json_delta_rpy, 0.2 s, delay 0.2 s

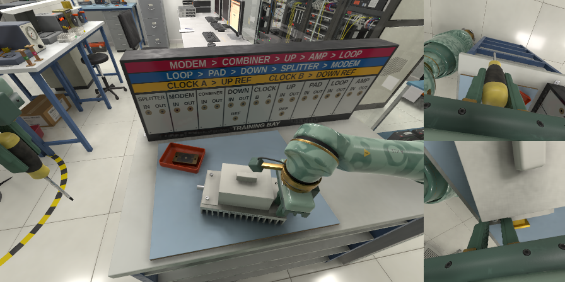R 333 -205 73, -1 0 -100, 97 -26 -1, 20. L 394 291 265, 0 0 -100, 100 4 0, 29. Base. Head -7 44. Camera 161 -10 492, 71 -9 -70, -12 -99 0

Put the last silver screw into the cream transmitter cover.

{"right": {"position": {"x": 12.3, "y": -1.7, "z": 22.5}, "rotation": {"roll": 0.0, "pitch": 0.0, "yaw": 0.5}}, "left": {"grip": 0.00}}
